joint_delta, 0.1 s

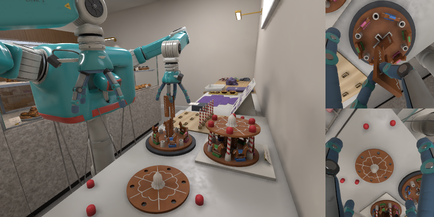R joints 78 71 -51 129 107 -100 -13, 334 -246 1136, 0 -1 -100, 0 100 -1, 126, tips 0 -73 123, 72 0 123, 0 72 123, -72 0 123. L joints 104 47 -92 112 -74 73 -7, 381 107 1067, -2 1 -100, 2 -100 -1, 3, tips 0 8 123, 75 0 122, 0 -8 123, -75 0 122. Torso joints 517. Base. Camera 671 -536 1224, -45 85 -27, 89 45 -5

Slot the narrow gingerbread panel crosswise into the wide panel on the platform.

L486492491499486492499497t500492495i500500500m500512493r500500500 B500500500
